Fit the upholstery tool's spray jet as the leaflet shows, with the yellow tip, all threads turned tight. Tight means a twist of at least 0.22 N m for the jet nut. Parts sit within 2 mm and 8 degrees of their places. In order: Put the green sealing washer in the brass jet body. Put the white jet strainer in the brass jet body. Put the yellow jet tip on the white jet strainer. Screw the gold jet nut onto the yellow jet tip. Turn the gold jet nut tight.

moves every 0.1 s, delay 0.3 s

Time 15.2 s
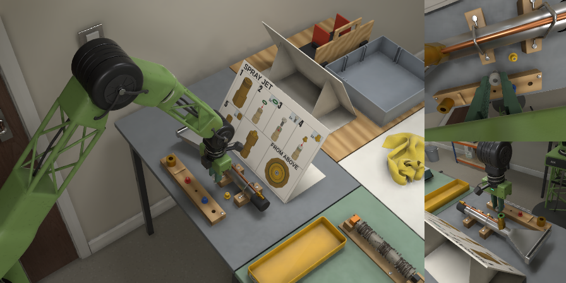C548 R504833505500600500557500418021e443682464

R504469532
R504476535
R504486534
R504496530
R503503522
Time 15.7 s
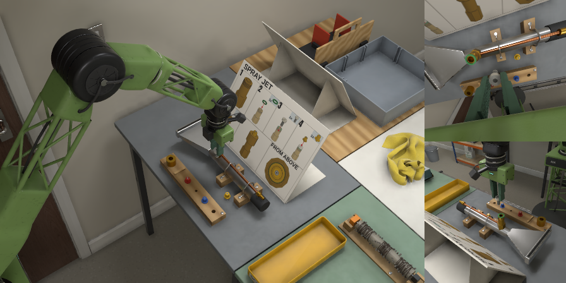C548 R505812518500600500557500418021e434675464

R501505514
R501503506
hold
R500500500
hold
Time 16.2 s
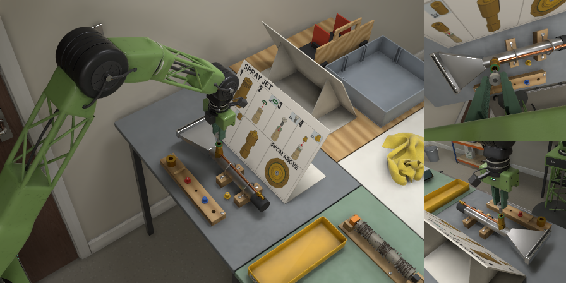C548 R507811530500600500557500418021e435679471

hold
R500502500
R500505500
R500506500
R500505500
R500505500
